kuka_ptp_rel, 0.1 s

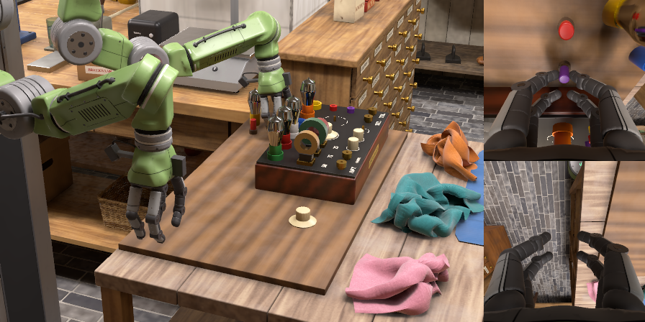R joints 10 -23 96 42 115 154 14, 472 -269 169, 0 0 -100, 0 100 0, 40, tips 18 -28 146, 18 28 146, -18 28 146, -18 -28 146. L joints 44 -16 69 51 48 -117 -94, 432 490 54, 21 0 -98, 0 100 0, 13, tips 19 14 147, 18 -15 147, -18 -12 147, -18 13 147. Torso joints 756. Base. Camera 1019 -1263 821, -33 84 -43, 93 37 0

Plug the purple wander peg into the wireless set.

R: GRIP(40.1)
L: SET_middle({middle_x 0.0, middle_y 1.4, middle_z 0.0})
L: SET_ring({ring_x 0.0, ring_y -1.3, ring_z 0.0})
